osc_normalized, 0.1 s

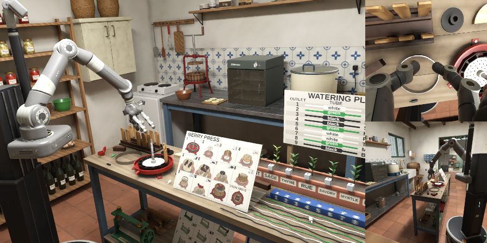R 439 466 188, 18 11 -98, 74 -66 6, 22, tips 0 -24 175, 30 125 157, 0 22 178, -30 124 157. Base. Camera 1025 -1343 799, -16 94 -30, 99 14 -8

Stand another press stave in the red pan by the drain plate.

[-0.069, 0.115, 0.000, 0.027, -0.006, 0.259, 0.70, 0.000, 0.000, 0.000, 0.000, 0.000, 0.000, 0.000, 0.000, 0.000, 0.000, 0.000, 0.000, 0.000, 0.000, 0.000]
